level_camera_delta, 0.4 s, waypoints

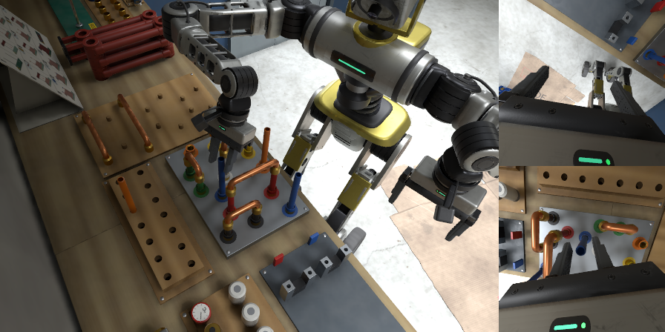R -41 714 535, -19 95 -25, -79 1 61, 36. L 357 638 361, 0 100 0, -75 0 66, 110. Base. Camera 1682, 3 81 59, 100 -4 0

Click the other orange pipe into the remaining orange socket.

R496435499501500500500 L500501500 B500500500
